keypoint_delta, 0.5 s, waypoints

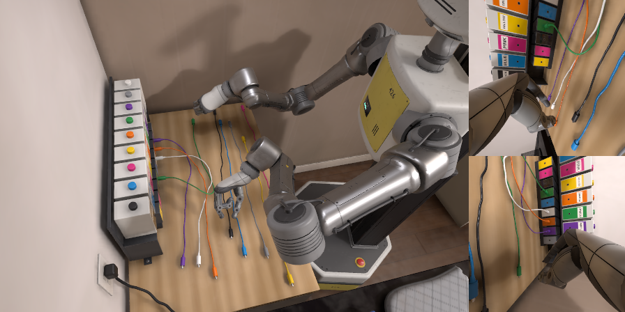R -93 850 882, -46 75 48, -72 0 -69, 11, tips 15 31 134, 16 70 136, 7 47 80, -11 44 71. L 18 877 439, 2 73 -68, 100 0 2, 11, tips 15 -31 134, 17 -70 135, 6 -47 81, -10 -43 71. Base. Camera 966, 4 79 61, 100 -4 0

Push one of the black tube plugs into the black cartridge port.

R500501500t500500500i500500500m500500500r500500500 L506507482517503507508503500t500500500i499500500m500500500r500500499 B500500500
